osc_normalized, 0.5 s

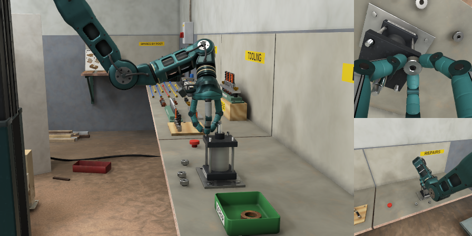R 510 -86 152, 0 0 -100, 14 99 0, 20, tips 0 -19 152, 16 9 152, -15 9 152. Base. Camera 192 -1298 433, 18 96 -20, 98 -18 -1

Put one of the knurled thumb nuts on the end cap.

[0.004, -0.001, -0.022, 0.000, 0.000, 0.000, 0.93, 0.000, 0.000, 0.000, 0.000, 0.000, 0.000, 0.000, 0.000, 0.000, 0.000, 0.000, 0.000]
